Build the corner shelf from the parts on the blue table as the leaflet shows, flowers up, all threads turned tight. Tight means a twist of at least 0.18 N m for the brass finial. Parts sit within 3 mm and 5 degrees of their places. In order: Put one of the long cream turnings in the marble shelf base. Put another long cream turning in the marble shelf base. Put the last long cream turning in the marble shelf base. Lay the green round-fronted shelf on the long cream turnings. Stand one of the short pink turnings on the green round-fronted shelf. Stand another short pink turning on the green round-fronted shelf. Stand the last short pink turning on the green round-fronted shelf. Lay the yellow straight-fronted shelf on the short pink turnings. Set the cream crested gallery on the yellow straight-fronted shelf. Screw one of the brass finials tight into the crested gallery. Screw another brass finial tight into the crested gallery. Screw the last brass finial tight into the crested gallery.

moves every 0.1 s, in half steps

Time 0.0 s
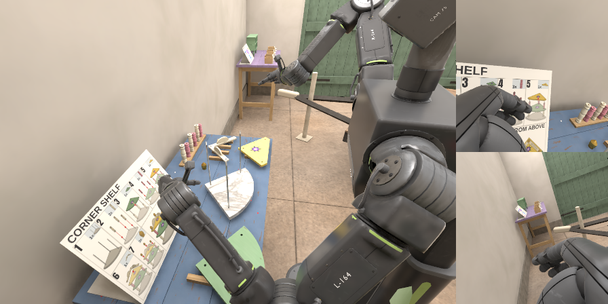C534 R537571495426547548552494585080t513490603i518589604m503590605r489590602l476588586e612506465 L462609376529553579595494469081t513510603i518411604m503411605r489410602l476412586e525620294

R502498499 L502498499
B500497503
B498490510
B497481519
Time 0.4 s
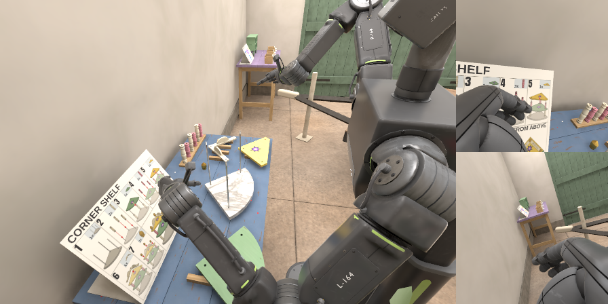C534 R535571495425547547550494586080t513490603i518589604m503590605r489590602l476588586e611506467 L462609375527553580596494471081t513510603i518411604m503411605r489410602l476412586e526620294

B495472528
B494463537
B493455545
B493448551
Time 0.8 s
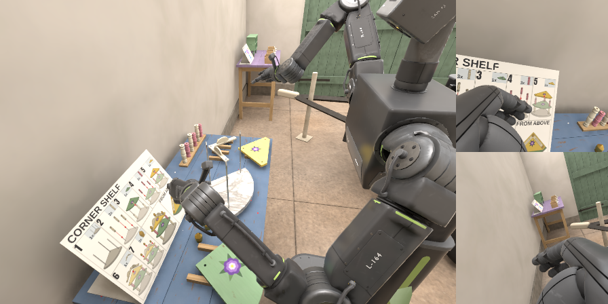C534 R528571502420547537539494592080t513490603i518589604m503590605r489590602l476588586e607506481 L470609374517553583598494483081t513510603i518411604m503411605r489410602l476412586e541620300

B493442556
B492438561
B492436564
B492435565
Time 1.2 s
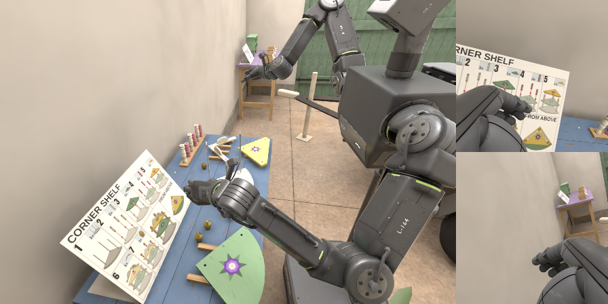C534 R514571510414547522521494598080t513490603i518589604m503590605r489590602l476588586e596506503 L482609373502553585600494502081t513510603i518411604m503411605r489410602l476412586e565620313

R502500499 B492435565
B492436563
B492439560
B493444555
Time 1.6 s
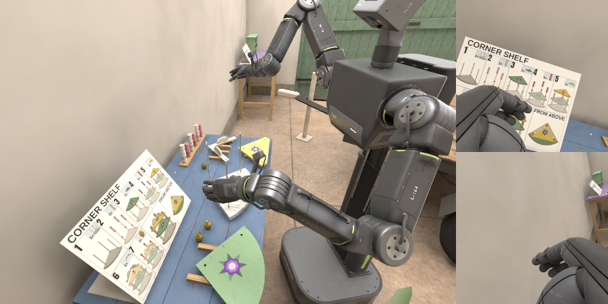C534 R499572515412547505502494600080t513490603i518589604m503590605r489590602l476588586e581506524 L493609375485553583598494521081t513510603i518411604m503411605r489410602l476412586e586620332

B493450550
B494456543
B495464535
B496473527
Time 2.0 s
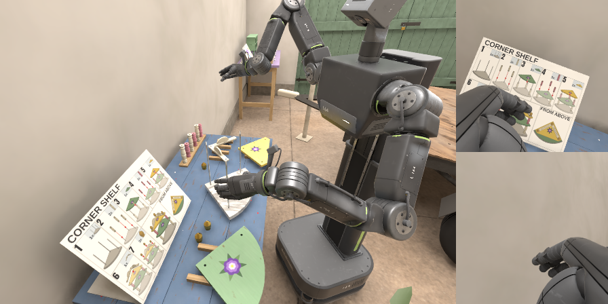C534 R488572517412547494490494599080t513490603i518589604m503590605r489590602l476588586e567506536 L500609377475554581594494533081t513510603i518411604m503411605r489410602l476412586e599620347

B497483518
B498492508
hold
hold
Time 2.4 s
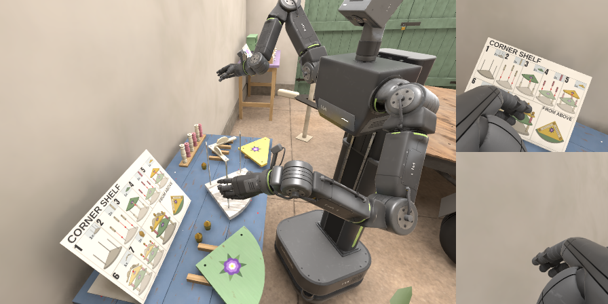C534 R487571516412547492488494599080t513490603i518589604m503590605r489590602l476588586e564506539 L502609377473553580594494535081t513510603i518411604m503411605r489410602l476412586e602620351

hold
hold
hold
hold
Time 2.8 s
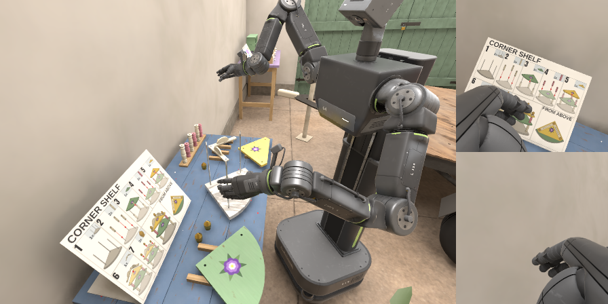C534 R487572517412547492488494599080t513490603i518589604m503590605r489590602l476588586e564506539 L502609377474553580594494535081t513510603i518411604m503411605r489410602l476412586e602620351

Ri501500500r500487501l500496502
Ri502500500m501500500r500463494l502476506
Rm502500500r502447471l505451493
Rr502458456l506450469
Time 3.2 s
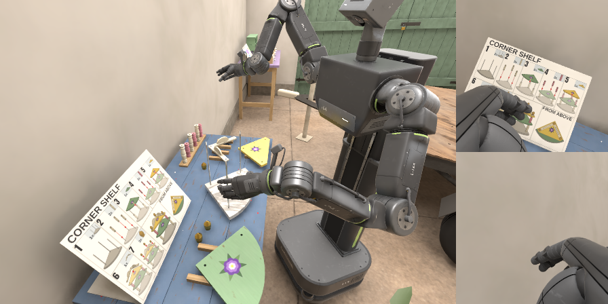C534 R487572516412547492488494599080t513490603i520589604m505590605r490543587l479550588e564506539 L502609377474553580594494535081t513510603i518411604m503411605r489410602l476412586e602620351

Rr502482463l504470460
Rr501497482
Rl500500490
Rt500501500i500496501m500498500r500500496l500501496
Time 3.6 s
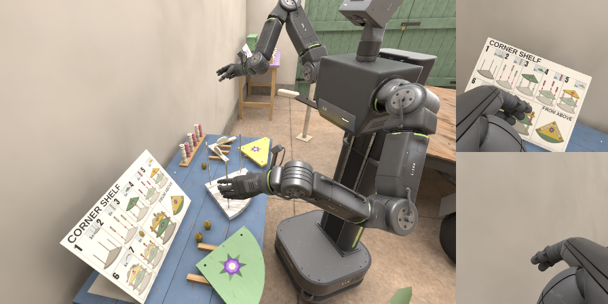C534 R487572516412547492488494599080t513489603i520589604m505590605r492534559l482532552e564506539 L502609377474553580594494535081t513510603i518411604m503411605r489410602l476412586e602620351

R501502502492500501500t500507501i500490501m500493500 L514504491496500501500
R497506503483498500500t500511501i500486501m500488500r500500497 L527512480490498502500
R495512504471498498500t500515501i500488500m500488500 L550522462482496504500
R492518507461498497500t500513500i500489500m500488500 L570532447474496505500
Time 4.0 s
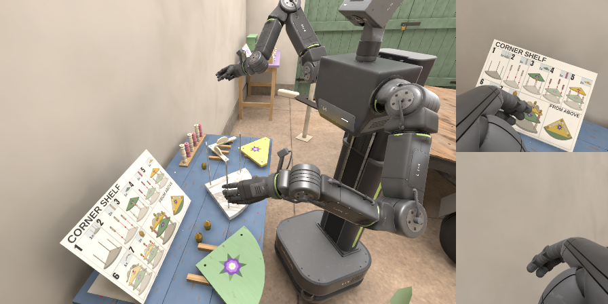C534 R486573517412546486487505599060t513502605i520574605m505577605r492534555l482533550e565508543 L507612372471558576593498536081t513510603i518411604m503411605r489410602l476412586e607621349

R492520507454498496500t500512500i500496500m500488500 L586542434469496507500
R490522508452496496500t500506500i500496500m500495500 L593546427464496507500
R490522508452496496500t500504500i500496500m500495500e524546553 L598550423464494507500
R490524508452496496500t500506500i500497500m500498500 L599550421462494508500
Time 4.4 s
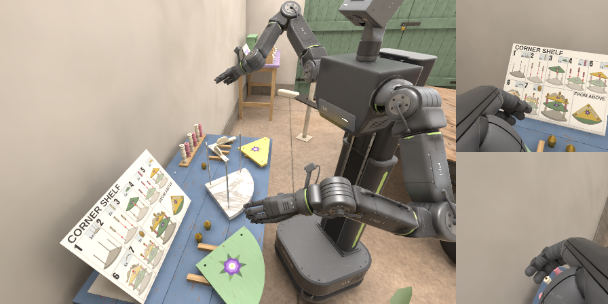C534 R484577518414542472486533593045t513511605i520568606m505569605r492534555l482533550e569516553 L522620359466571562592510539081t513510603i518411604m503411605r489410602l476412586e626620345

R488524509452498496500t499500500i500499500m500499500 L599550421462494508500
R488522509452498496500t500505500i500497500m500497500 L599550421462494506500
R488524507452496496500t500499500i500499500m500499500 L599552421462494506500e612482520
R489524506452496498500 L599552421462494506500e605484531
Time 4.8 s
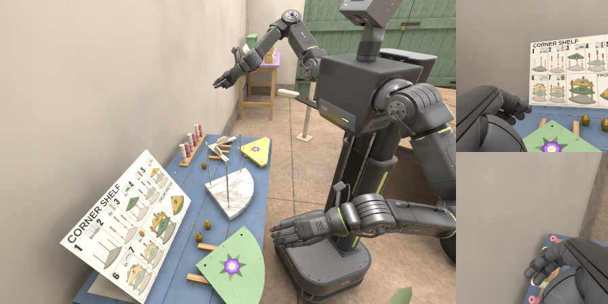C534 R481581518415534459485558580039t513514605i520566606m505566605r492534555l482533550e573524561 L538629345460581544589523539081t513510603i518411604m503411605r489410602l476412586e646617345

R490524508452496498500 L598552423462494508500e597486537
R490524508452498498500 L593548427464494507500e587486538
R490524508452498498500t500499500 L578540439472496504500e566488533
R489524506452496498500 L559532453477496502500e546490526
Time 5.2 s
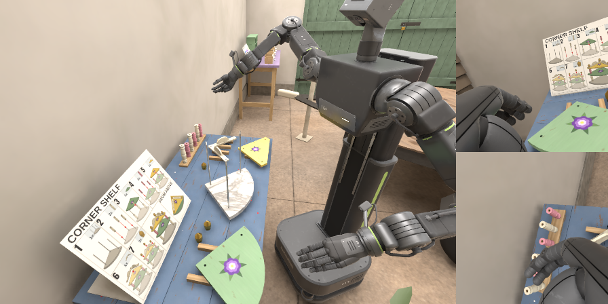C534 R479585519416521450484579560041t512512605i520566606m505567605r492534555l482533550e576531565 L552637333456586527587534536081t513510603i518411604m503410605r489410602l476412586e661614351

R488524507451496499500 L536520472
R488524507451496499500
R488524507451496499500 L507502495
R489524506453496500500
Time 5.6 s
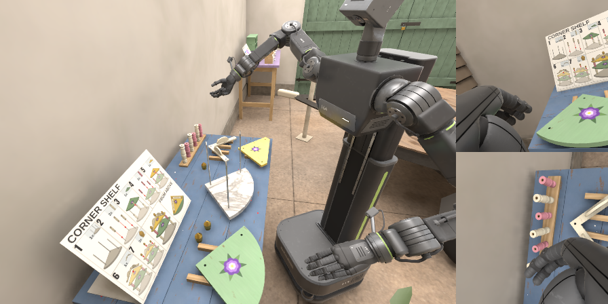C534 R477589520418506444484593534041t512512605i520566606m505567605r492534555l482533550e578536568 L555639330456587523587535535081t513510603i518411604m503410605r489410602l476412586e665614353

R489524506453496500500 L502500499
R491526505451496501500
R489524506452496503500
R489524504452498503500
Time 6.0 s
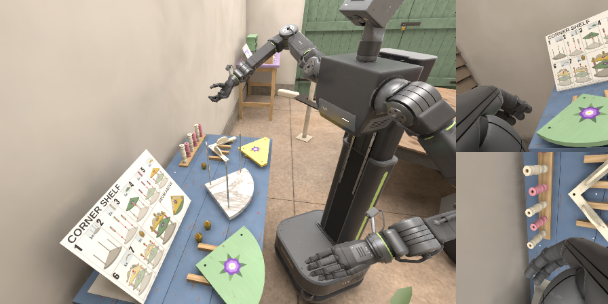C534 R475592521419489442482598506042t512512605i520566606m505567605r492534555l482533550e576540569 L556639330456587523587535535081t513510603i518411604m503410605r489410602l476412586e665614353

R489524504452498503500
R491524503452496503500e477528502
R491524503452496503500
R491524503453496505500
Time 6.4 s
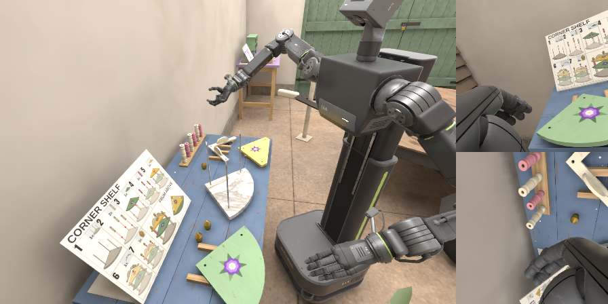C534 R473596521420472447481596478042t512512605i520566606m505567605r492534555l482533550e573545570 L555639330456587523587535535081t513510603i518411604m503410605r489410602l476412586e665614353

R491524503453496505500
R490524502453498505500
R490524502453498505500
R490524502451498505500
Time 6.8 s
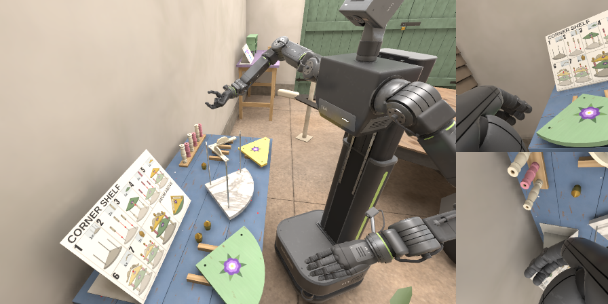C534 R471600522422456456479585452042t512512605i520566606m505567605r492534555l482533550e569553570 L555639330456587523587535535081t513510603i518411604m503410605r489410602l476412586e665614353

R490524502451498505500
R489522500451498505500
R489522500453498507500
R491522499453498507500
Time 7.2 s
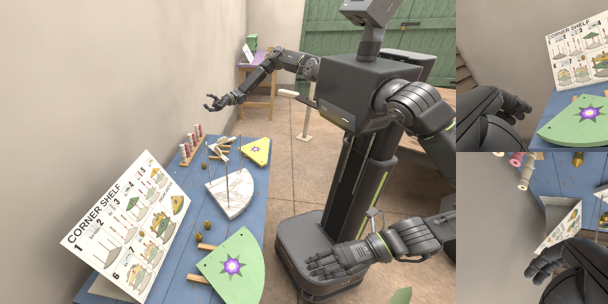C534 R469603522424444467478570432042t512512605i520566606m505567605r492534555l482533550e565565570 L555639330456587523587535535081t513510603i518411604m503410605r489410602l476412586e665614353

R491522499453498505500
R491522499451500505500
R491522499451500505500
R489522500451500505500
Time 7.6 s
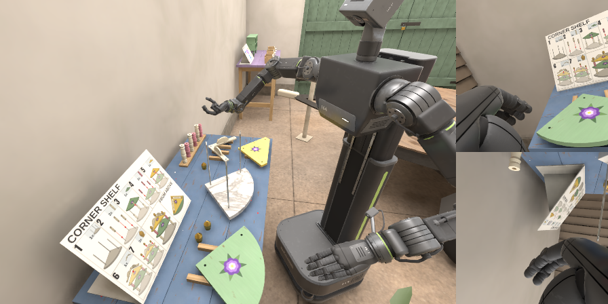C534 R467607523426434487476543413042t512512605i520566606m505567605r492534555l482533550e562577567 L555639330456587523587535535081t513510603i518411604m503410605r489410602l476412586e665614353

R489520500453500505500
R491520499452500503500
R491518499452502503500
R491518499452502503500
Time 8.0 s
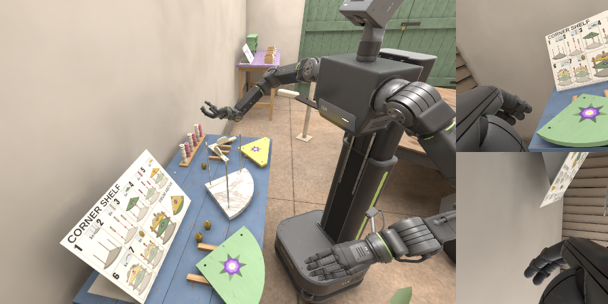C534 R465610524428431506476517404042t512512605i520566606m505567605r492534555l482533550e559588563 L555639330456587523587535535081t513510603i518411604m503410605r489410602l476412586e665614353

R494514500465502502500
R498508501480500503500
hold
R502498499498500501500
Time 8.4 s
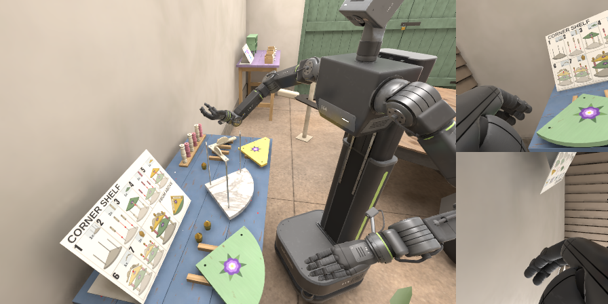C534 R464612524429431515475505403042t512512605i520566606m505567605r492534555l482533550e558594560 L555639330456587523587535535081t513510603i518411604m503410605r489410602l476412586e665614353

R502498499
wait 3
R504498500
R504496500 L504498500
hold
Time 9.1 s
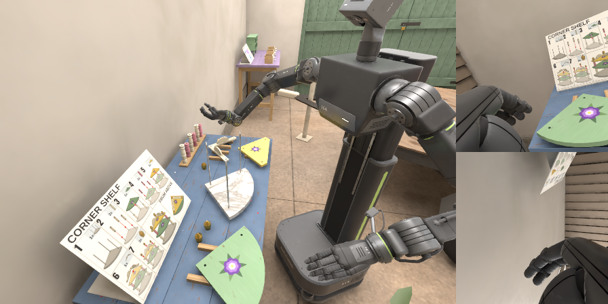C534 R464612524429432515475505403042t512512605i520566606m505567605r492534555l482533550e558594560 L556639330456587523587535535081t513510603i518411604m503410605r489410602l476412586e665614353

hold
hold
R497506499484500502500
R496512500467500502500
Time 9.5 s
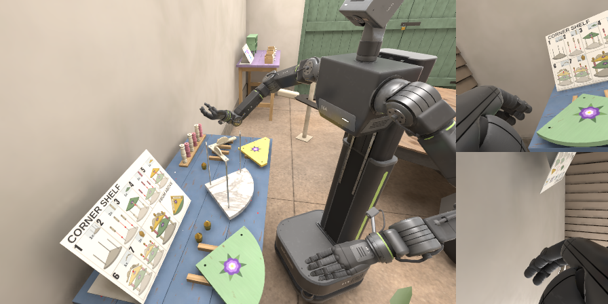C534 R464612524429432515475504403042t512512605i520566606m505567605r492534555l482533550e558594560 L556639330456587523587535535081t513510603i518411604m503410605r489410602l476412586e665614353

R491516499456502503500
R491516499452502503500e497558463
R491516499452502503500e504566458
R491518499451502501500e511570455
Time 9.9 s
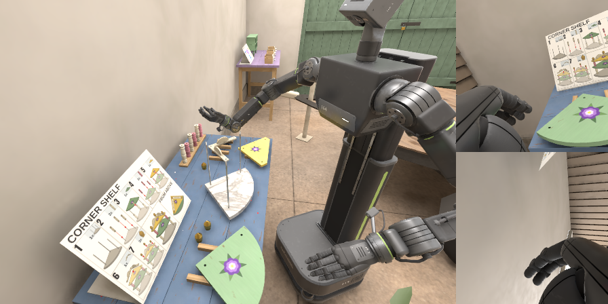C534 R462615524430438534475477406042t512512605i520566606m505567605r492534555l482533550e557604554 L556639330456587523587535535081t513510603i518411604m503410605r489410602l476412586e665614353

R491516499451502501500e514570450
R492516501451502501500e515568448
R492516501451504501500e515566443
R490516502451504501500e515562441
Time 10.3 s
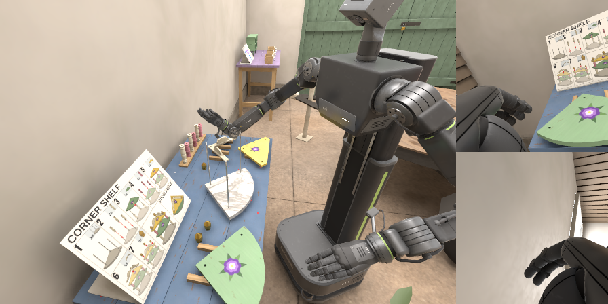C534 R460618525431450552474451417042t512512605i520566606m505567605r492534555l482533550e559615545 L556639330456587523587535535081t513510603i518411604m503410605r489410602l476412586e665613353

R492516501451504501500e511554443
R490516502451502501500e506542447
R490516502451502499500
R490514502451502499500
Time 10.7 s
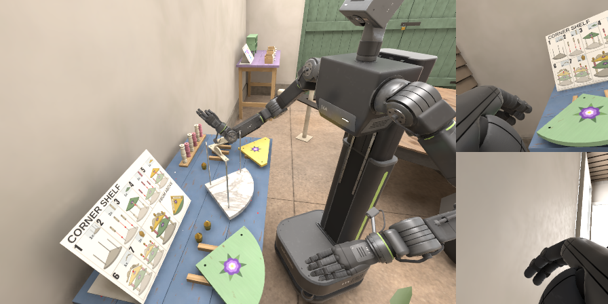C534 R458622526432466565473429435042t512512605i520566606m505567605r492534555l482533550e561623536 L556639330456587523587535535081t513510603i518411604m503410605r489410602l476412586e665614353

R490514502452504496500
R492512501452502496500
R491512503452502496500
R491514503452502496500
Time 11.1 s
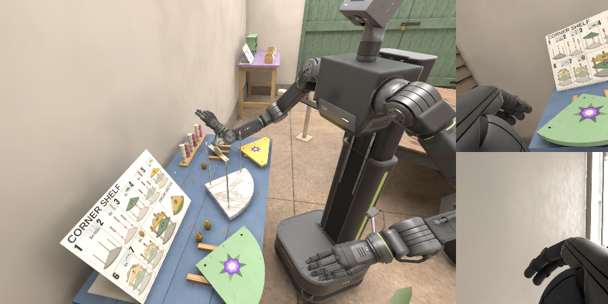C534 R456625526432488572471414458042t512512605i520566606m505567605r492534555l482533550e560626530 L556639330456587523587535535081t513510603i518411604m503410605r489410602l476412586e665614353

R491514503451502495500
R491514503451502495500
R491514503450500493500
R491514505452500492500
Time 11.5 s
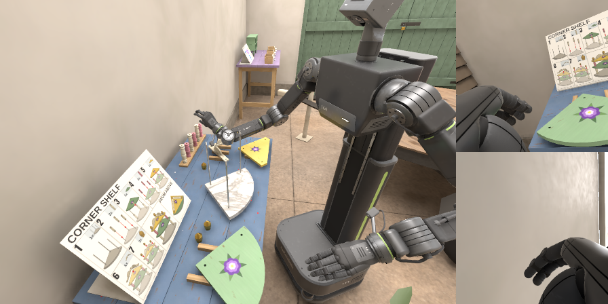C534 R454628527433511573468407485042t512512605i520566606m505567605r492534555l482533550e560629526 L556639330456587523587535535081t513510603i518411604m503410605r489410602l476412586e665614353

R491514505452500492500
R489512506452500492500
R489512506452500492500
R490512508453500489500
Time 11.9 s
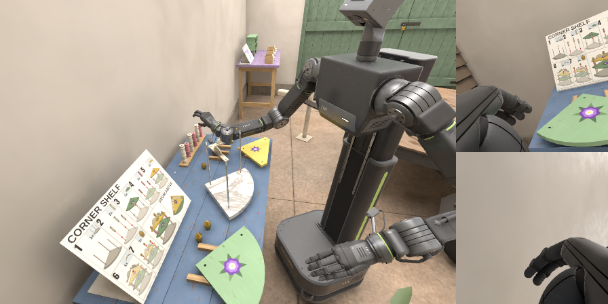C534 R452632527434534567463408511042t512512605i520566606m505567605r492534555l482533550e561630522 L556639330456587523587535535081t513510603i518411604m503410605r489410602l476412586e665614353

R490514508453500489500
R490514508453498489500
R490514508453498489500
R490514508453498488500
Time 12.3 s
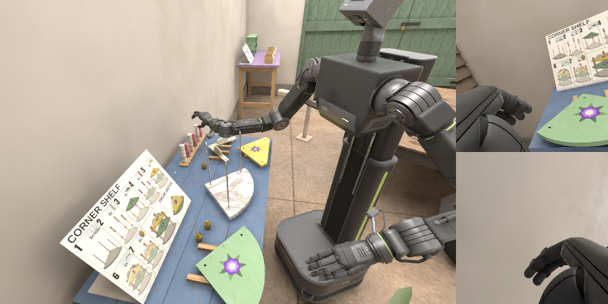C534 R450635528436555554457417535042t512512605i520566606m505567605r492534555l482533550e561631520 L556639330456587523587535535081t513510603i518411604m503410605r489410602l476412586e665614353

R490514508453498488500
R488514509453496488500
R488514509453496488500
R489514510453496488500
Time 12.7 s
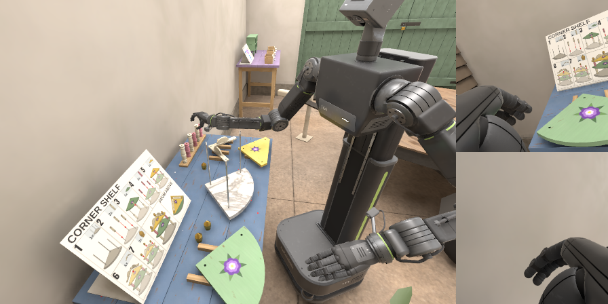C534 R448638529440572535451433556042t512512605i520566606m505567605r492534555l482533550e560631518 L556639330456587523587535535081t513510603i518411604m503410605r489410602l476412586e665614353

R489514510453496488500
R489514510455496487500e483488511
R489516510454496485500
R489516510454494485500
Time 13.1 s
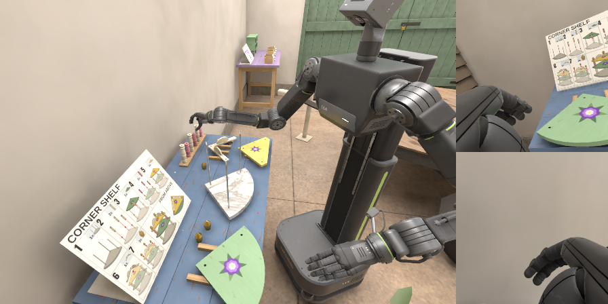C534 R446642530446583512445454570042t512512605i520566606m505567605r492534555l482533550e557629519 L556639330456587523587535535081t513510603i518411604m503410605r489410602l476412586e665614353

R489516510452494486500
R491516510453496488500
R489516510453496488500
R489516510455496487500
